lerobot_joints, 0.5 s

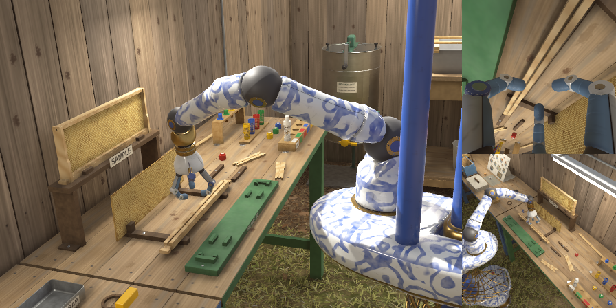R joints -49 59 -50 81 37 58 -23, 594 143 78, 7 -17 -98, 95 32 1, 46, tips 0 -32 133, 27 15 133, -27 16 133. Torso joints 577. Base. Camera -415 1164 726, 60 -72 -35, -78 -62 -6
{"j1.pos": -48.7, "j2.pos": 58.6, "j3.pos": -49.7, "j4.pos": 80.7, "j5.pos": 36.6, "j6.pos": 57.7, "j7.pos": -22.8, "grip.pos": 33, "thumb_x.pos": 0.0, "thumb_y.pos": -31.7, "thumb_z.pos": 132.9, "index_x.pos": 26.6, "index_y.pos": 15.3, "index_z.pos": 132.7, "middle_x.pos": -27.0, "middle_y.pos": 15.9, "middle_z.pos": 132.6, "t1.pos": 577.4, "forward.pos": 0.0, "left.pos": 0.0, "turn_left.pos": 0.0}

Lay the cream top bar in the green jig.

{"j1.pos": -48.4, "j2.pos": 59.4, "j3.pos": -48.9, "j4.pos": 80.6, "j5.pos": 37.1, "j6.pos": 56.7, "j7.pos": -22.9, "grip.pos": 33, "thumb_x.pos": 0.0, "thumb_y.pos": -32.0, "thumb_z.pos": 133.2, "index_x.pos": 26.8, "index_y.pos": 15.3, "index_z.pos": 132.8, "middle_x.pos": -27.7, "middle_y.pos": 15.3, "middle_z.pos": 132.8, "t1.pos": 577.5, "forward.pos": 0.0, "left.pos": 0.0, "turn_left.pos": 0.0}
